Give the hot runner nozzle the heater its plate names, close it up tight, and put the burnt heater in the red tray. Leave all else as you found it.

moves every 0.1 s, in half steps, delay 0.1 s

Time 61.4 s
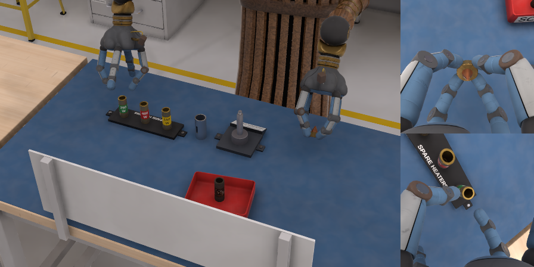C540 R431796659495588453401500511040t500470679i646500658m501530678r354500658e510746762 L569794599479577440416454470027t500524678i524501678m500477677r477500678e622747738

R500534484
R499528488
R501518492
R500506498
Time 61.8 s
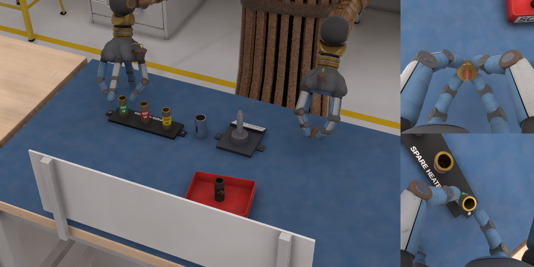C540 R431804655495588453401500511040t500470679i646500658m501530678r354500658e506747763 L569794599479577440416455470027t500524678i524501678m500477677r477500678e622747738

R502500502
hold
hold
Rt500504500m499497500
Rt500510500m499491500
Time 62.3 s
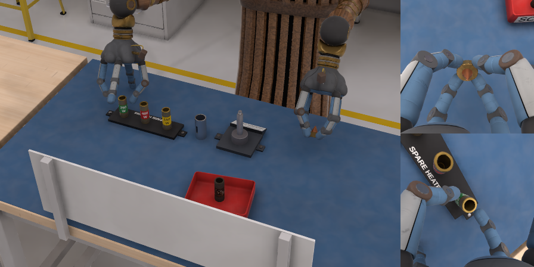C540 R431804655495588453401500511040t500470679i646500658m501530678r354500658e506747763 L569794599479577440416454470027t500524678i524501678m500477677r477500678e622747738

Rt500512500m500489500
Rt500505500m500489500
Rt500500499m500495500
Rt500510494i499500501m500487492r502500502
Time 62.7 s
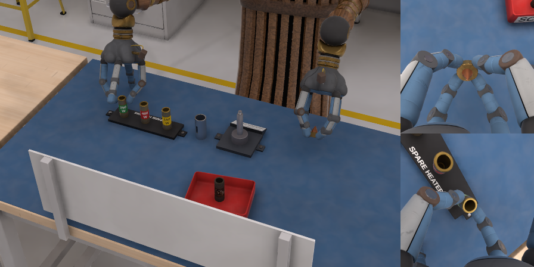C540 R431804655495588453401500511022t500479680i646500658m500521680r354500658e506747763 L569794599479577440416454470027t500524678i524501678m500477677r477500678e622747738

Rt500523486i495500504m500472480r507500506
Rt500533478i491500507m500461468
R500492502t500532478i492500506m500459467r508500506
R502474502i492500506r508500506
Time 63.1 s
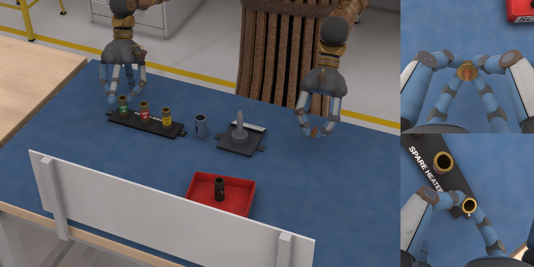C540 R431804655495588453401500511018t500482678i639500663m500519678r360500663e506747763 L569794599479577440416455470027t500524678i524501678m500477677r477500678e622747738

R502454502i492500506r508500506
R502434502i492500505r508500505
R510424499i492500505r508500505
R529426491500498500500i492500505r508500505
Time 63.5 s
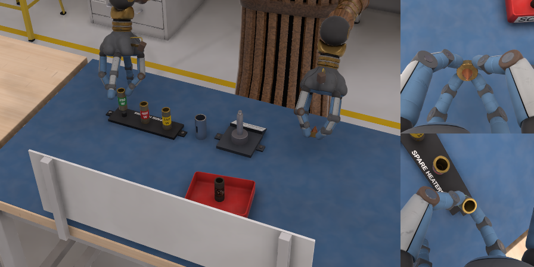C540 R430795655495588453401500511018t500482678i631500669m500519678r369500669e505747763 L569794599479577440416454470027t500524678i524501678m500477677r477500678e622747738

R550440484500496500500i492500505r508500505
R573460476500494500500i492500504e521498492
R590476470500492500500e535496490
R594482469500494500500e535496494 Lm500540471r544503466
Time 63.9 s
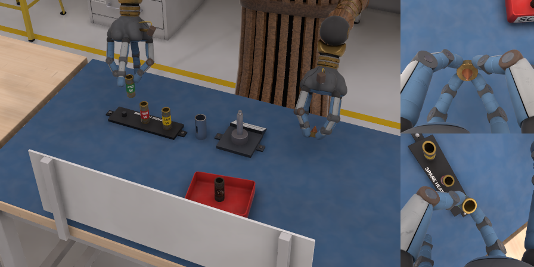C540 R441783651496588453400500508018t500482678i621500675m500519678r378500675e507747763 L569794599479577440416455470027t500524678i524501678m500477677r477500678e622747738

R596484469500494500500i496500501e529498497
R594484471500492500500e520498500
R594482471500492498500e512498499
R592484471500494498500e504500500
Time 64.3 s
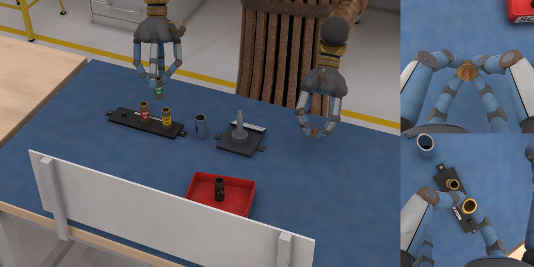C540 R465779642499589454400499502018t500482678i615500677m500519678r379500675e516745762 L569794599479577440416454470027t500524678i524501678m500477677r477501678e622747738

R592484469498494500500e496502502
R594482469498492500500e484502500
R592484471500492500500e472502497
R583486476500494500500e502498486
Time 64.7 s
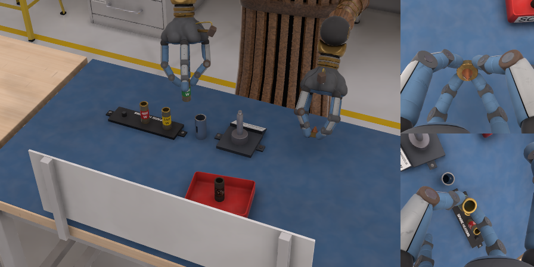C540 R486775634501589454400499497018t500482678i615500677m500519678r379500675e513746762 L569794599479577440416454470027t500524678i524501678m500477677r477501678e622747738

R577486477498494498500e549492476
R584482474498492498500e568486472
R590482470498492500500e568482470
R584488472498494500500e559482475
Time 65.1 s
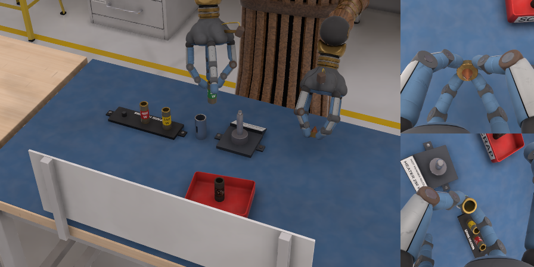C540 R502773629503589454400500493018t500482678i615500677m500519678r379500675e522744758 L569794599479577440416455470027t500524678i524501678m500477677r477501678e622747738

R573494476498496500500e546484481
R550506486498496500500
R525518495
R506516501
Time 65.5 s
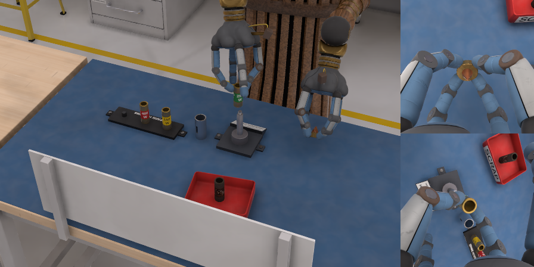C540 R519773623505588453401500489018t500482678i615500677m500519678r379500676e532741754 L569795598479577440416454470027t500524678i524501678m500477677r477501678e622747738

hold
hold
hold
R498506504
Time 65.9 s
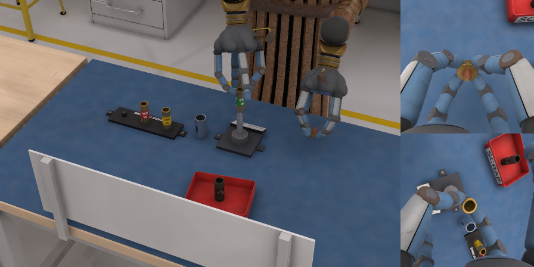C540 R519775623505588453401500489018t500482678i615500677m500519678r379500676e532741755 L569794599479577440416454470027t500524678i524501678m500477677r477501678e622747738

R498518504
R498520504
R498518504
R498516504e492504501
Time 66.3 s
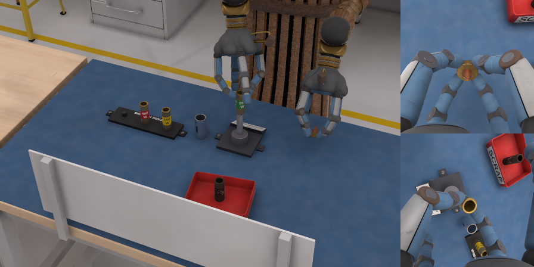C540 R519778623505588453401500489018t500482678i615500677m500519678r379500676e531742756 L569794598479577440416454470027t500524678i524501678m500477677r477501678e622747738

R500514504e492504501
R500508504e496500500
hold
hold
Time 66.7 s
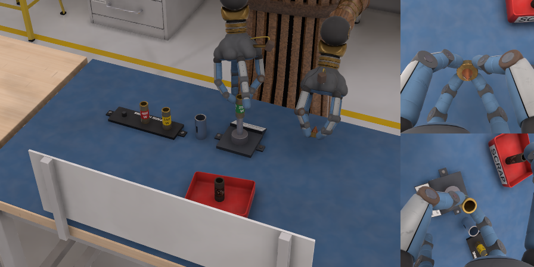C540 R519781623505588453401500489018t500482678i615500677m500519678r379500675e529742757 L569794598479577440416454470027t500524678i524501678m500477677r477501678e622747738

hold
hold
R500516504
R500534504
R498544504
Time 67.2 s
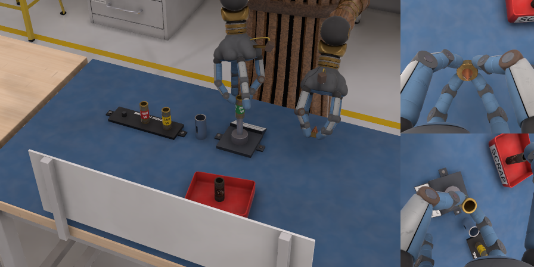C540 R519783623505588453401500489018t500482678i615500677m500519678r379500676e528743757 L569794598479577440416454470027t500524678i524501678m500477677r477501678e622747738

R498546504e483506504
R500542504e483506504
R500536504e490502503
R500526504e496500500
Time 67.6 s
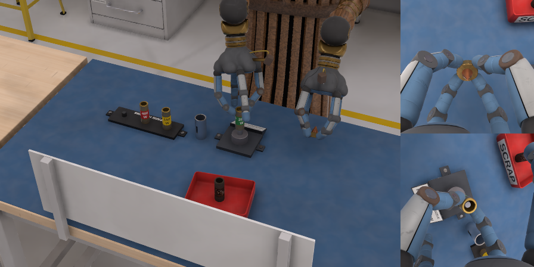C540 R519793623505588453401500489018t500482678i615500677m500519678r379500676e524744759 L569794599479577440416454470027t500524678i524501678m500477677r477501678e622747738

R500514504e498500498
R500506504
hold
hold
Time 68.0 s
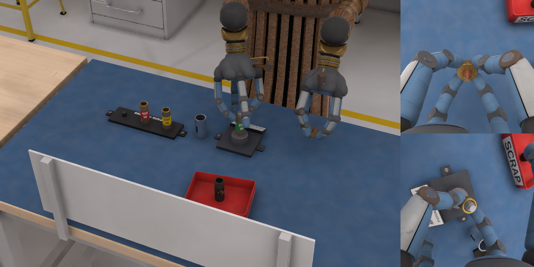C540 R519798623505588453401500489018t500482678i615500677m500520678r379500676e523744760 L569794599479577440416454470027t500524678i524501678m500477677r477501678e622747738

Rt500524485m501467477
R500498504500498500500t500508496m500488494
Rt500499500m499500500
Rt500499500m500501500
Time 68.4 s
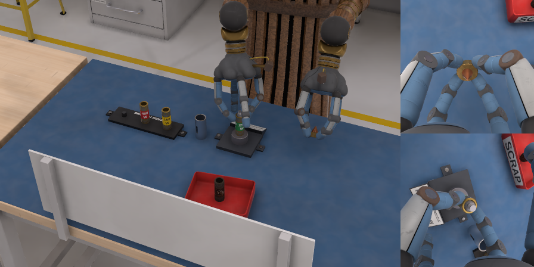C540 R519797623506588453401500488021t500480678i615500677m500521679r379500676e523744760 L569794599479577440416454470027t500524678i524501678m500477677r477501678e622747738

R500498504t500498499m500501499
R500494504500502500500t500498499m500501499
R499480508t500494500i509500496m500505500r493500496
R497464512t500489500i520500490m500512500r486500491
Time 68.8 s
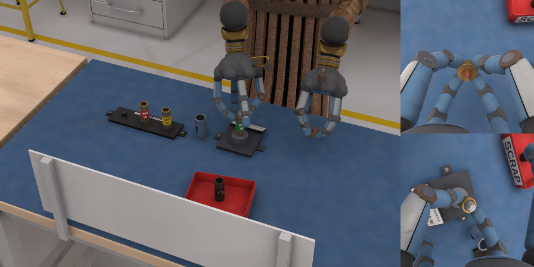C540 R519797623505588453401500489025t500478678i615500677m500523678r379500675e523744760 L569794598479577440416454470027t500524678i524501678m500477677r477501678e622747738

R488448519500502500500t500490501i518500490r486500491e492502503
R474444529502504500500i516500489m500507501r486500490e481504508
R454464535502508500500i513500490m500502501r487500490e490502513
R435488539502514498500i510500492e522498517
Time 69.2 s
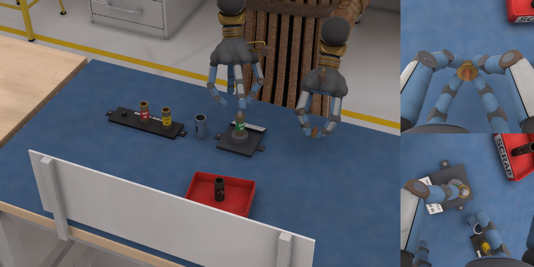C540 R515786627504588453400499491047t500467679i637500665m500534679r362500665e520745761 L569794599479577440416454470027t500524678i524501678m500477677r477501678e622747738

R426504544504516498500i506500495r494500495e538496517
R420510545504516500500e531494514
R425518536504516500500i502500499
R437530523504514500500
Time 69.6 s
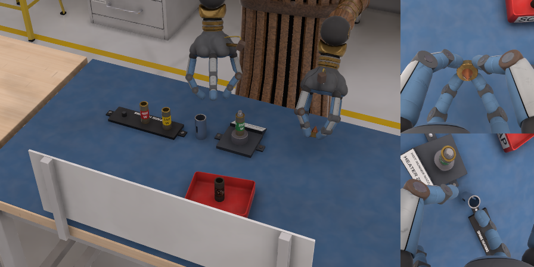C540 R498787636499589455400501502047t500467679i645500658m500533679r355500658e526744766 L569794599479577440416454470027t500524678i524501678m500477677r477501678e622747738

R457534507502510502500
R478530497
R492518497
R500506500
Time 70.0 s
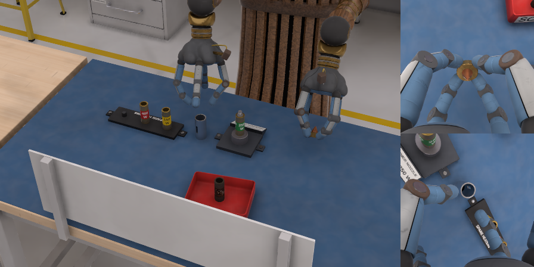C540 R490794637497590456400500508047t500467679i646500658m500533679r354500658e526744766 L569794598479577440416454470027t500524678i524501678m500477677r477501678e622747738

hold
hold
R500514496
R499532488
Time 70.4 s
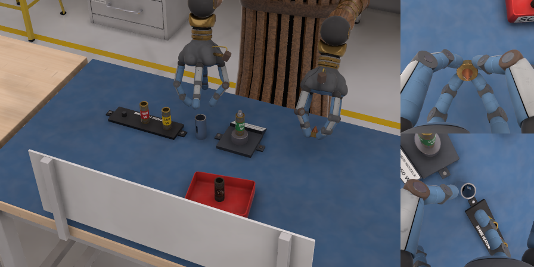C540 R491796636496590456400500508047t500467679i646500658m500533679r354500658e525744766 L569794599479577440416454470027t500524678i524501678m500477677r477501678e622747738

R498538484 Lt499468478i457503468m500539472r544501466
R498536482
R498530486
R499522492
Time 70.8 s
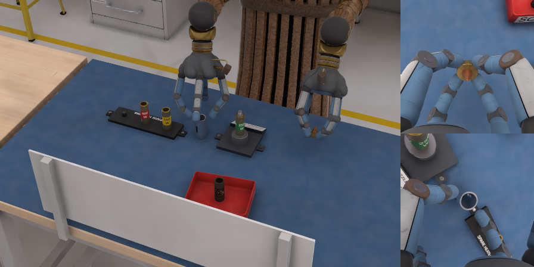C540 R490803632496590457400500508047t500467679i646500658m500533679r354500658e519745764 L569794598479577440416454470027t500524678i524501678m500477677r477500678e622747738

R500510498
hold
hold
hold
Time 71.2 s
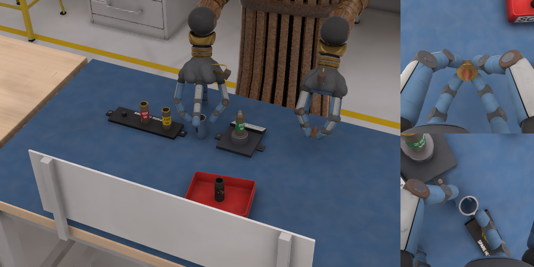C540 R490806631496590456400500508047t500467679i646500658m500533679r354500658e516746764 L569794599479577440416454470027t500524678i524501678m500477677r477500678e622747738

hold
Rt500505500m500494500
Rt500511500m500489500
Rt500512500m500488500
Rt500508497i498500502m500488495r501500501
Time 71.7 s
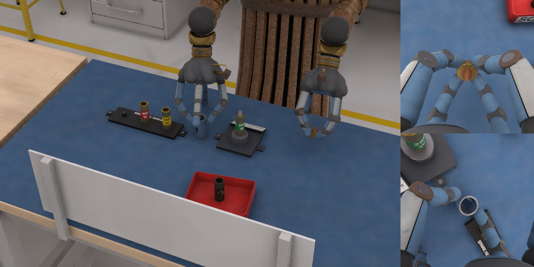C540 R490806631496590456400500508030t500476679i646500658m500525680r354500658e516746764 L569794599479577440416454470027t500524678i524501678m500477677r477500678e622747738

Rt500517489i495500504m500473483r504500503
R500500504t500527481i493500506m500460470r508500506
R500488504t500529481i492500506m501461471r508500506e498500496
R500468504t500530480i492500506m502460470r508500506e495500495 Li457501468r544503466
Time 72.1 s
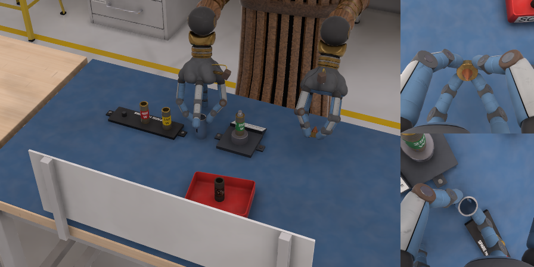C540 R490806631496590456400500508026t500477678i640500662m499522677r361500663e516746764 L569794599479577440416454470027t500524678i524501678m500477677r477500678e622747738

R500446504i492500506r508500506e484502496
R502426504i492500505r508500505e470504495
R502422502i492500505r508500505e457504493
R500432504i492500505r508500505e453504490
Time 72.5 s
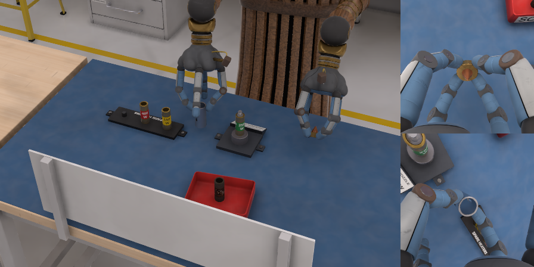C540 R491791631496590456400500508026t500477678i629500670m499522677r371500670e513746763 L569794599479577440416454470027t500524678i524501678m500477677r477501678e622747738

R499442506i492500505r508500505e491500487
R510440503500498500500i492500504r509500505e541492475
R533432494500494500500
R558438487500488500500
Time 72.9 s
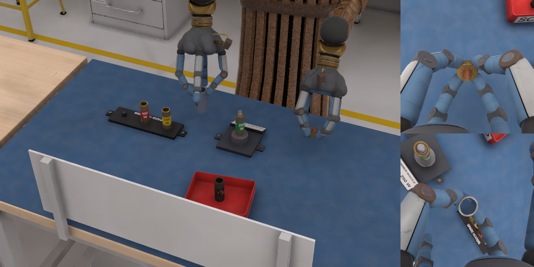C540 R492779631497590457400500507026t500477678i620500675m499522677r380500675e514746760 L569794599479577440416455470027t500524678i524501678m500477677r477501678e622747738

R583456480500484500500i496500501r502500501e567482464
R592474474500484500500e556484470
R587486476500484500500e547484475
R569496482498486500500
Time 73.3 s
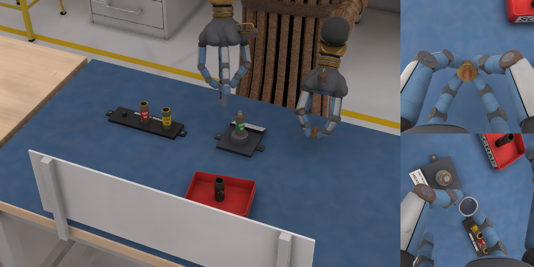C540 R510771625502590457400500495026t500477678i616500677m499522677r382500677e528742753 L569794599479577440416454470027t500524678i524501678m500477677r477501678e622747738

R543512491498490500500
R520518498
R506510503
hold
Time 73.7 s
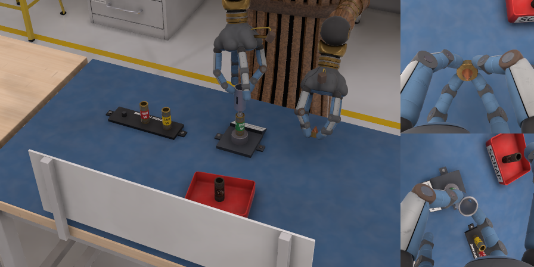C540 R519773622504590457401500489026t500477678i615500677m499522677r383500677e532741752 L569794599479577440416454470027t500524678i524501678m500477677r477501678e622747738

hold
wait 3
R498498504
hold
hold
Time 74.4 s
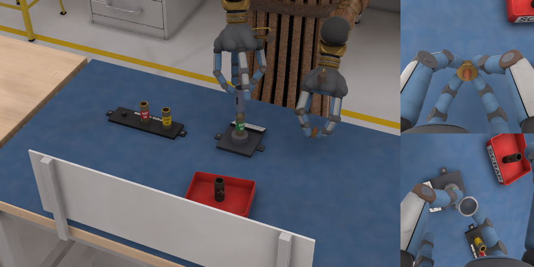C540 R519773623505590457401500489026t500477678i615500677m499522677r383500677e531741752 L569794598479577440416454470027t500524678i524501678m500477677r477501678e622747738

hold
R498506502
R498516502
R498518502
R498516504
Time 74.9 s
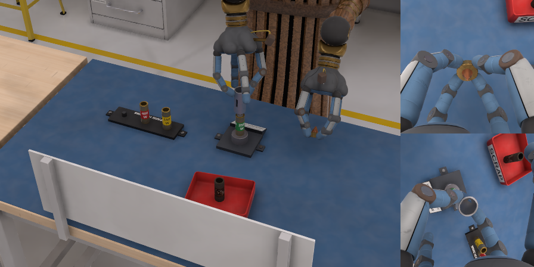C540 R519776622505590457401500489026t500477678i615500677m499522677r383500677e531741752 L569794598479577440416454470027t500524678i524501678m500477677r477501678e622747738

R498514504
R500514504
R500514504e490502501
R500514504 Li457503469r544502466
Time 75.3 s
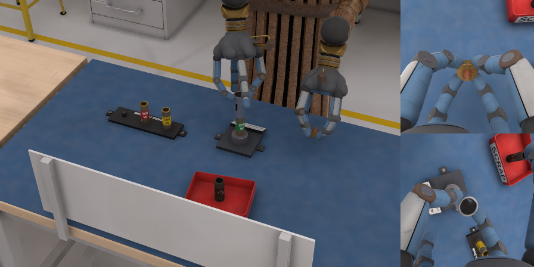C540 R519780622505590457401500489026t500477677i615500677m499522677r383500677e530742753 L569794599479577440416454470027t500524678i524501678m500477677r477501678e622747738

hold
hold
hold
R500514502
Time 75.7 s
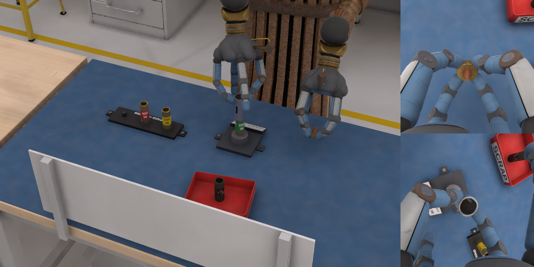C540 R519781622505590456401500489026t500477677i615500677m499522677r383500677e528742754 L569794598479577440416454470027t500524678i524501678m500477677r477500678e622747738

R500532502
R498542504
R498544504e483506506
R500542504e483506504
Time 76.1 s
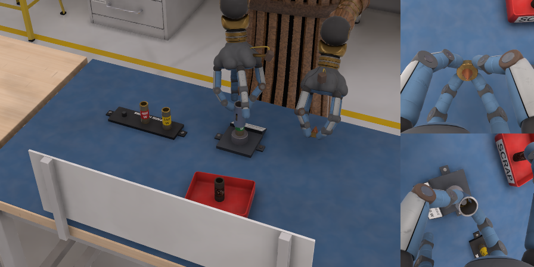C540 R519789622505590457401500489026t500477677i615500677m499522677r383500677e526743755 L569794598479577440416454470027t500524678i524501678m500477677r477500678e622747738

R498532504
R500520504t499530479m503460470r501500500
R500512504
R500506504
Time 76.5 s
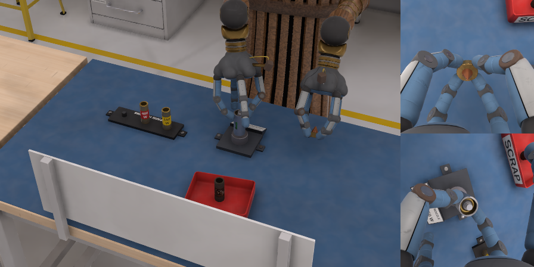C540 R519796622505590456401500489025t500477677i615500677m500523677r383500677e523744757 L569794598479577440416454470027t500524678i524501678m500477677r477500678e622747738

hold
hold
R500500504500498500500t500516491m501477487
Rt500500501m500499500
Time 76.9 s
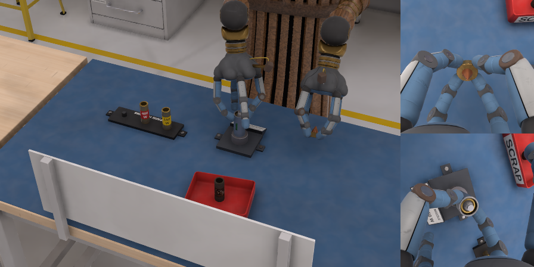C540 R519797622505590457401500489026t500478677i615500677m501523677r384500677e523744757 L569794599479577440416454470027t500524678i524501678m500477677r477500678e622747738

Rt500499500m499500500
R500498502t500498500m499500500
R500498502t500498499m499501499
R500494504t500498499i502500499m500502499r498500499
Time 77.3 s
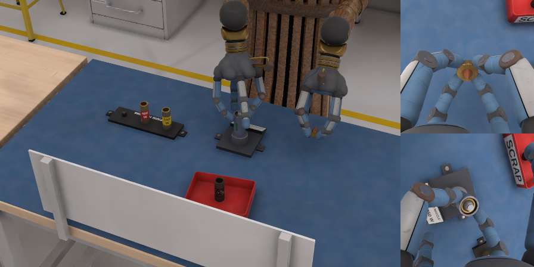C540 R519796622505590457401500488031t500475678i615500677m501525679r384500677e523744757 L569794599479577440416454470027t500524678i524501678m500477677r477500678e622747738

R497478508500502500500t500493500i513500494m500507499r487500493
R495460511t500493501i521500489m500507500r481500489 L496494504
R486444518498502500500i517500490m499506501r480500488e489502505 L480486512506498499500
R471440523498506500500i516500489r485500489e475506509 L464476518514496498500
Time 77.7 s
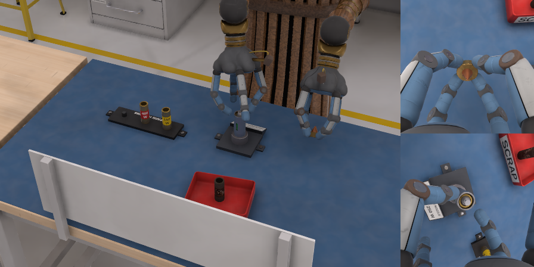C540 R518790624505590456401500489044t500468678i631500669m501531678r369500669e523744757 L569794599479578441416455470027t500524678i524501678m500477677r477500678e622747738

R449460524498510502500i511500491r490500492 L447468524519496496500
R431484524496514502500t500500501i508500493 L434464527523496495500
R431492520496514502500i503500497r497500497e395510522 L436466527523496495500
R442494515496512502500i503500497r497500497e377504516 L447472522519496496500
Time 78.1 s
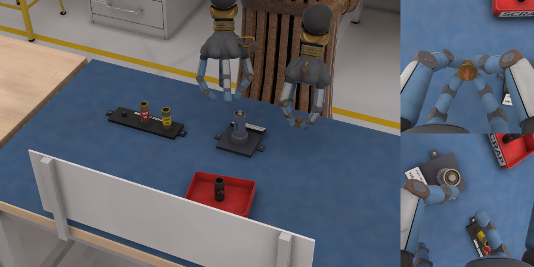C540 R505782628499588453400498499046t500467679i641500662m500533678r360500663e504746762 L555787605484587454416463460027t500524678i524501678m500477677r477500678e612746729

R450498516496510500500i503500497e382496512 L453480521516496498500
R458496517496508500500r496500497e412492512 L457482521516496498500
R454496517496510502500i503500497e438492515 L455480521516496498500
R435494521494514501500i503500497r495500496e437490523 L438480529520494498500t499467478i457502468m500539473
